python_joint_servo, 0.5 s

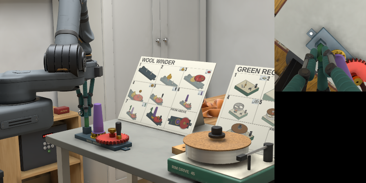R joints 32 -77 31 114 -11 40 128, 435 163 93, 1 1 -100, 100 -6 1, 13. Torso joints 751. Base. Camera -551 -1209 482, 66 73 -18, 74 -68 -2
arm.servo_j([0.556, -1.350, 0.534, 1.986, -0.184, 0.707, 2.243])
arm.gripper.move(0.013)
torso.move(0.751)
base.move(0.000, 0.000, 0.000)

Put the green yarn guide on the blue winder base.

arm.servo_j([0.558, -1.351, 0.557, 1.986, -0.175, 0.678, 2.248])
arm.gripper.move(0.008)
